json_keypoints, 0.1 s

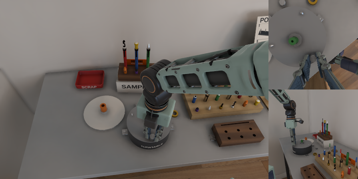R 361 -44 91, 0 -1 -100, -94 -35 0, 19. Base. Camera 183 225 695, 45 -47 -76, -73 -68 -2
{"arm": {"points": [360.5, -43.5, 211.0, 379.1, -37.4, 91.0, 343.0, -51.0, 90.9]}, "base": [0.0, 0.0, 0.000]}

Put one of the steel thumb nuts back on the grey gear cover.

{"arm": {"points": [359.6, -43.2, 213.0, 375.4, -45.5, 93.0, 345.0, -40.7, 92.9]}}
